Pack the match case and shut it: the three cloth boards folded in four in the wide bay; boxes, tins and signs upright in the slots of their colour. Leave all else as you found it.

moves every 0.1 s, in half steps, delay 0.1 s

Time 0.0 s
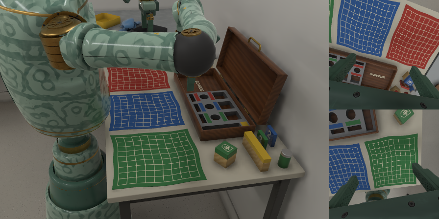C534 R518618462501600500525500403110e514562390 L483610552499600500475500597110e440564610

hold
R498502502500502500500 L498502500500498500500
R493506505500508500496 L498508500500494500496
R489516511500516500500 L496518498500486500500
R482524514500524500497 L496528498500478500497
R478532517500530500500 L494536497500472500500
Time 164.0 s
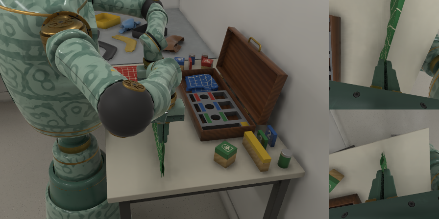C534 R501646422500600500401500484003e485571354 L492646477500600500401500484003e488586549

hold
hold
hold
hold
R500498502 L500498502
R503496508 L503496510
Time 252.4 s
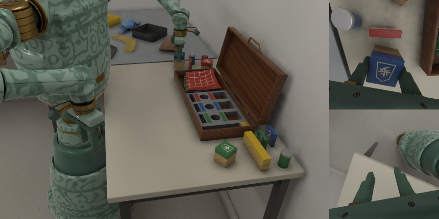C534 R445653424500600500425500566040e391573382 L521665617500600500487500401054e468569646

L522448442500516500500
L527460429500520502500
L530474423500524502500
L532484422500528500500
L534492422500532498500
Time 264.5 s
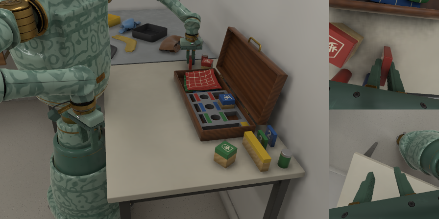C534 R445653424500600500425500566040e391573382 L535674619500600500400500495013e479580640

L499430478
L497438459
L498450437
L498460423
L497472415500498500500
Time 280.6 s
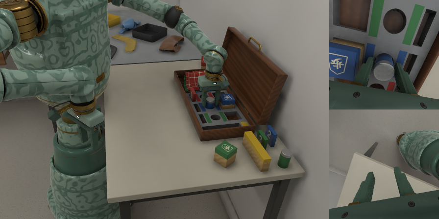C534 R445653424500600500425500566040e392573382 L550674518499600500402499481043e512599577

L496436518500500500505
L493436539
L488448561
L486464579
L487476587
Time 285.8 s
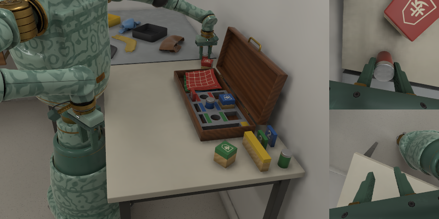C534 R445653424500600500425500566040e392573382 L558678639500600500402500481035e494592625

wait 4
L498486500
L496470499
L492450497
L485438492
L470436482
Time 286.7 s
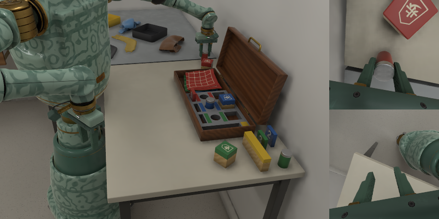C534 R445653424500600500425500566040e392573382 L557672639500600501402500481035e492588628

L453444472
L440452462
L435460453
L442470446
L458476438
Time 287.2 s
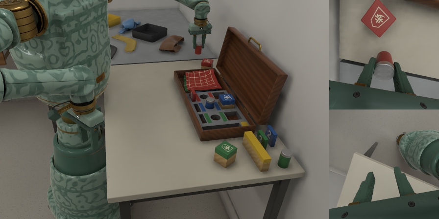C534 R445653424500600500425500566040e392573382 L544658630500600501402501481035e477575642

L478484424
L493492416
L501498411
L506498408
L506498410
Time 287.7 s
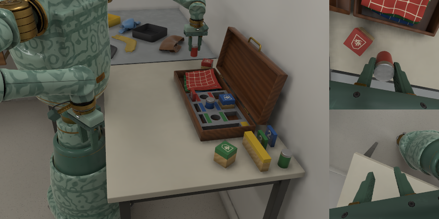C534 R445653424500600500425500566040e392573382 L539655612500600500402500481035e478576641

L506498410
L506496410
L508496408e541514467
L506498408498500500500
L506498408
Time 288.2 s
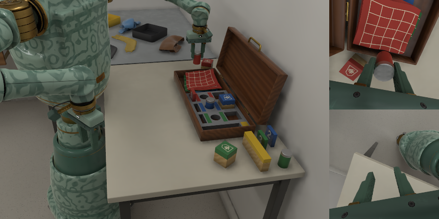C534 R445653424500600500425500566040e392573382 L541655588499600500402499481035e488581633

L506498410
L508496410
L505498412
L506502410
L508506410
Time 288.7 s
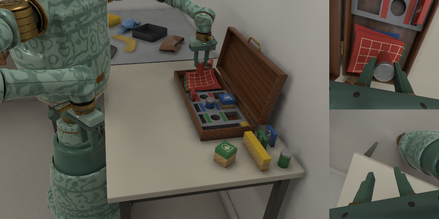C534 R445653424500600500425500566040e392573382 L543654565499600500402499481035e499586621

L509510412
L511518417
L510526425
L507540444
L505550464
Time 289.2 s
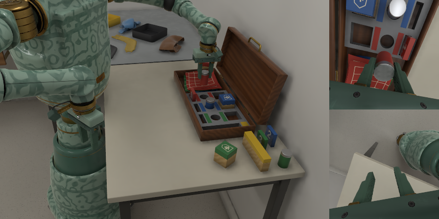C534 R445653424500600500425500566040e392573382 L545658543499600500402499481035e508591603

L502548482
L501534492
L498516498
L500504500500500498500
hold
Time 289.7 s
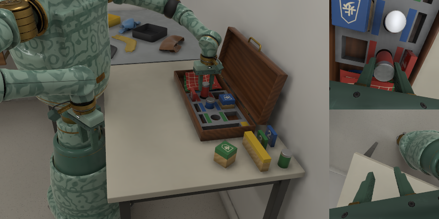C534 R445653424500600500425500566040e392573382 L546668537499600500402499481035e509597597

hold
L498502502
L498504502
L498510502
L498516502
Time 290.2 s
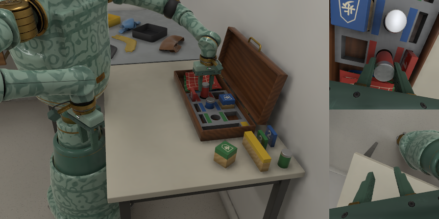C534 R445653424500600500425500566040e391573382 L546669538500600500402500481035e509597597

L500518500
L500518500
L500518500
L498518500
L498512500
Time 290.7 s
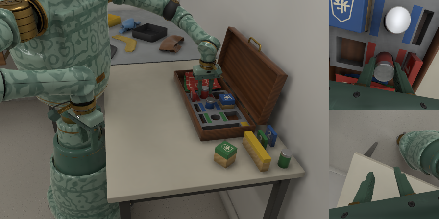C534 R445653424500600500425500566040e391573382 L546674538500600500402500481035e508599596

L500508500
hold
hold
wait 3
L498498502
hold
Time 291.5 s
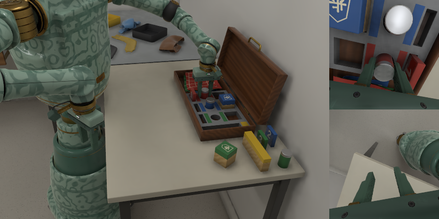C534 R445653424500600500425500566040e391573382 L546676538500600500402500481035e508600595

hold
L500498500
hold
L500498500500500500515
L500500500500500500508
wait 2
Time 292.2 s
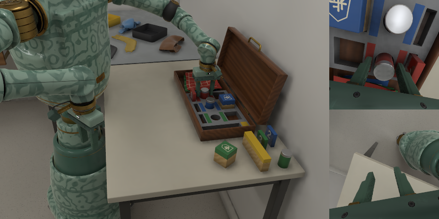C534 R445653424500600500425500566040e391573382 L546676538500600500402500481043e508600595

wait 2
L498486502
L498470502
L499448508
L496436518500500500504
L493434541
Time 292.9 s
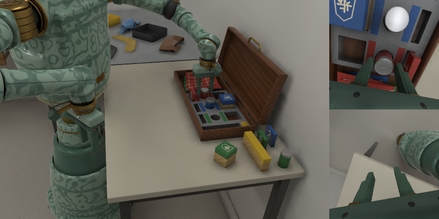C534 R445653424500600500425500566040e392573382 L546668539500600500402500481044e509595599

L490446563500500502504
L487464581500504502500
L489476587498512500504
L488488591496516499500
L490494593496520501504
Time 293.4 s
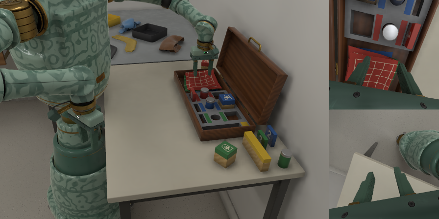C534 R445653424500600500425500566040e391573382 L543657557501600499401500486055e501588617

L490496595496520501500
L490498595496520501504
L490498593496520499500
L492498592496520499504
L496498592496520501500
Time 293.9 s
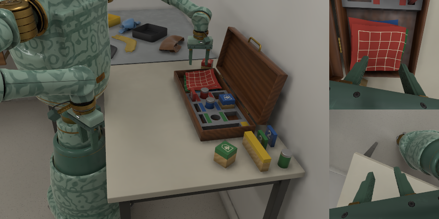C534 R445653424500600500425500566040e391573382 L541657581500600495400500505067e489582633

L504498593496522501504
L516500591494524501500
L525504588494524501503
L534508581494524503500
L539510574494522503500
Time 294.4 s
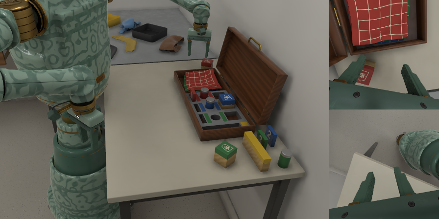C534 R445653424500600500425500566040e391573382 L543657602498599490403500523074e483579637

L549520555496516501500
L556530534
L549528514
L533520506
L516510502
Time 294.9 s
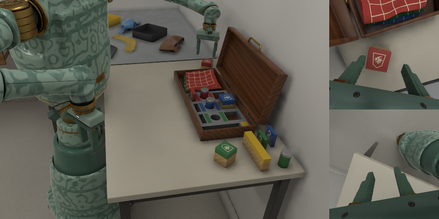C534 R445653424500600500425500566040e391573382 L556663615494599486406499534074e491584630

hold
hold
hold
L500506500
L500514500500500500503
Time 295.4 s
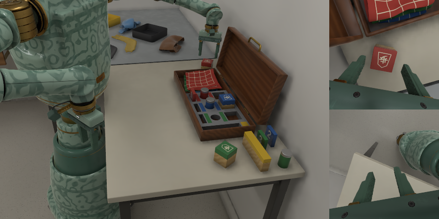C534 R445653424500600500425500566040e391573382 L558664615495599487406500534074e493586628

L500526500
L498536500500498500494
L498542498
L500542498
L500532500
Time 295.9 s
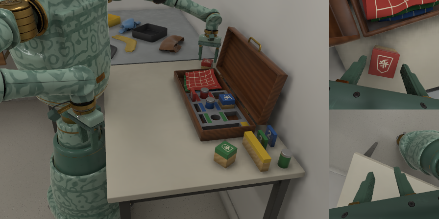C534 R445653424500600500425500566040e391573382 L558671615495599487405500533070e494589626

L500520500
hold
L498502500
hold
hold
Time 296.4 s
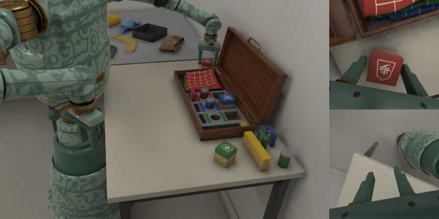C534 R445653424500600500425500566040e391573382 L558676615495599487405500533070e495592624

L500500502500500500460
L500500500500500500460
L500500500500500500460
L500498500500502500490
L500498500500500500490
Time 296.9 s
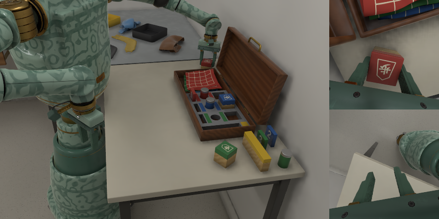C534 R445653424500600500425500566040e391573382 L558677615495599487406500533054e495592624

L500498500500500500490
hold
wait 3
L498488500
L496474499
L490456501
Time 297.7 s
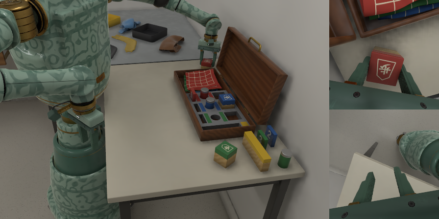C534 R445653424500600500425500566040e392573382 L558675615495599487406499533054e494590625

L482442498
L469438492
L456444484498500500500
L446448479
L445452475
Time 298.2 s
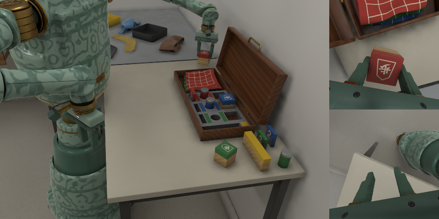C534 R445653424500600500425500566040e392573382 L550661613496599487406500533054e485581635

L456460464500494502500
L474470454500488502500
L494480439498480500500
L507490430498474500500
L514496423500470500500
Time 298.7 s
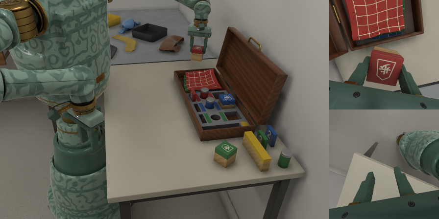C534 R445653424500600500425500566040e392573382 L543654603497599487403500525054e482578638

L518496422500470500500
L520494420498470500500
L520496422498472500500
L522500424500478500500
L526502427500486500500
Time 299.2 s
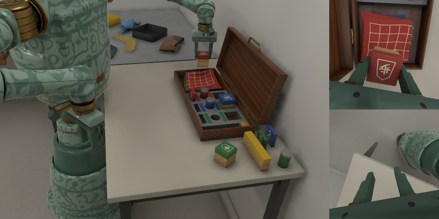C534 R445653424500600500425500566040e392573382 L547653583500599486400499499054e490582631

L528502427500490498500e542512453
L530502427498492498500
L530504427498492500500
L529506429500492500500
L529504429500492500500
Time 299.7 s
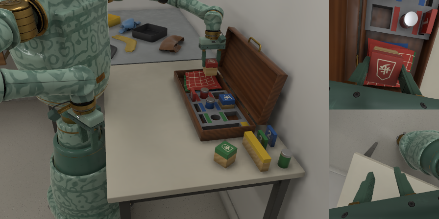C534 R445653424500600500425500566040e392573382 L555654564501599486401499488054e501587618

L527506429500492500500
L527512431500492500500
L524522439500494498500
L520538452
L514550468
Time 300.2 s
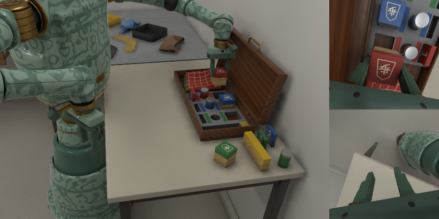C534 R445653424500600500425500566040e391573382 L562658546501599486402498482054e509591602

L506544483
L501530492
L500514500
hold
hold
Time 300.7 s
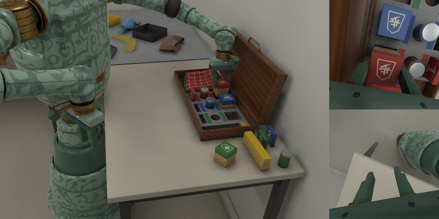C534 R445653424500600500425500566040e391573382 L564667541502599486402499481054e510596595

hold
L498500500
L498504500
L498510498
L500514500
L500518500
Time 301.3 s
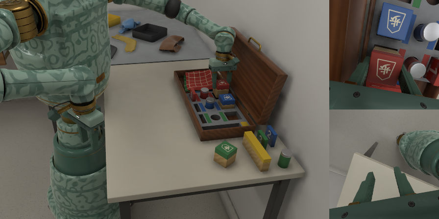C534 R445653424500600500425500566040e391573382 L564669541502599486402499481054e510597594

L500518500
L498518500
L498516500
L500512500
L500506500
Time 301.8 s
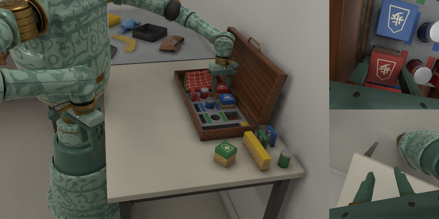C534 R445653424500600500425500566040e391573382 L564673541502599486402499481054e510599593

L500502500
hold
hold
L500500502500500500514
L500500502500500500508
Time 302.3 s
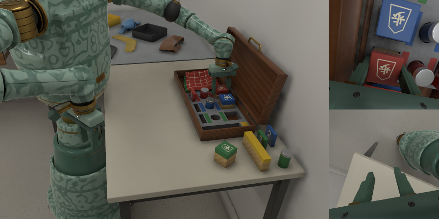C534 R445653424500600500425500566040e391573382 L564674541502599486402499481059e509599592

hold
hold
L498498500
hold
hold
hold
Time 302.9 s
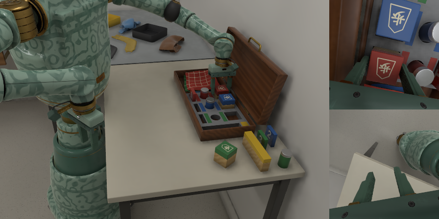C534 R445653424500600500425500566040e391573382 L564674541502599486402499481062e509599592

hold
L500488500
L498472502
L494448503
L488432500500500500503
L474424497504500501500
L457428492510500501495
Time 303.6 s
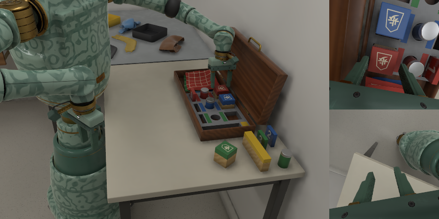C534 R445653424500600500425500566040e391573382 L563665541502599486402500481065e510594596

L445434491510500501500
L434442493510500503500
L423456500508500503500
L417468505
L412476509504500502500
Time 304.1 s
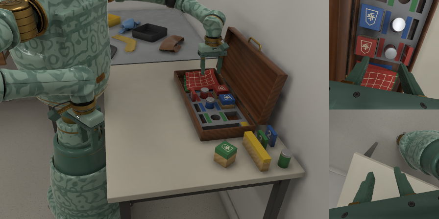C534 R445653424500600500425500566040e391573382 L546648540502600494402501481060e508585606

L410478509
L410480509504500502500
L410480509504500502500
L410478509504500502500
L410478509504500502500
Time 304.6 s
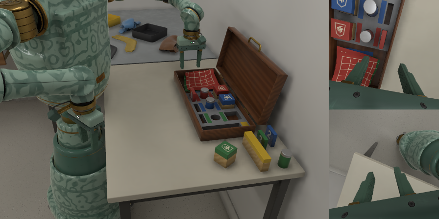C534 R445653424500600500425500566040e391573382 L524643542502600497402501481060e504583614

L412478509504500502500
L420482510504500502500
L439486506
L459490503
L480494501502500502500
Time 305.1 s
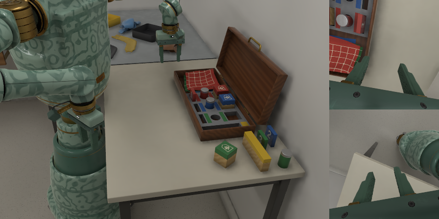C534 R445653424500600500425500566040e391573382 L506638545501600499402501481060e503582617

hold
hold
hold
B500500502
B500498507
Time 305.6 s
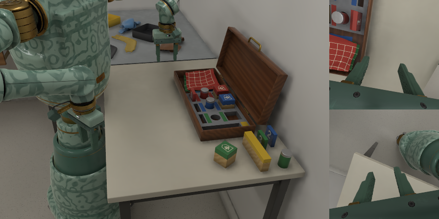C534 R445653424500600500425500566040e391573382 L503638545500600500402500481060e503582617

B500496514
B499494522
B499493531
B499491539
B499489546
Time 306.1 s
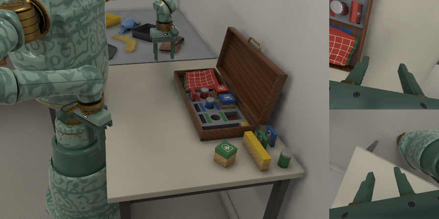C534 R451653425500600500420500560040e399573380 L500638550500600500403500474060e496582621

B499487552
B499485559
B499484565
B499483569
B499481575
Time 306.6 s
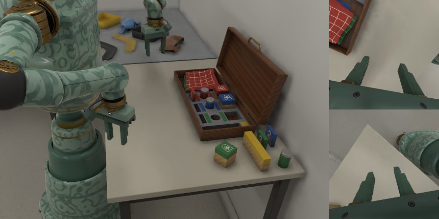C534 R468653429500600500409500542040e424573375 L489638562500600500411500455060e473582630

B499481578
B499480583
B499479585
B499479586
B499479586
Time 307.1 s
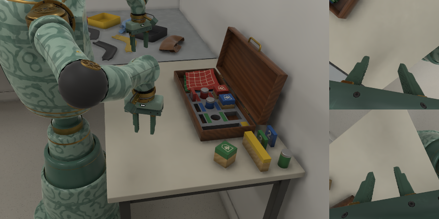C534 R488653442500600500401500514040e462573377 L471638575500600500428500431060e435582635

B499478588
B499479587
B499479586
B499480583
B499480582
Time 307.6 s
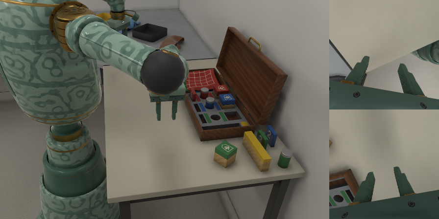C534 R506653463500600500402500480040e507573395 L445638582500600500455500411060e387582626

B499481577
B499482573
B499483568
B499484562
B499486556
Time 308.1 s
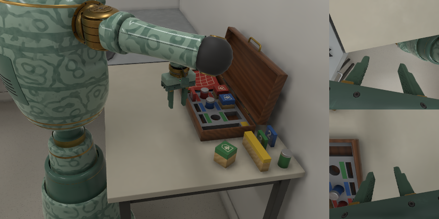C534 R514653481500600500410500457040e529573413 L426638582500600500478500403060e363582613

B499488550
B499490544
B499491536
B499493528
B499495521
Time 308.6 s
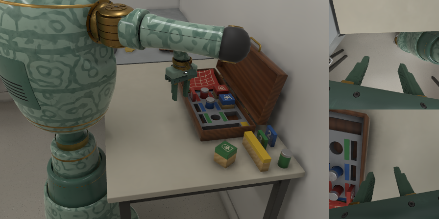C534 R517653493500600500417500444040e543573430 L414638579500600500494500400060e345582598

B500497512
hold
L500500500
hold
hold
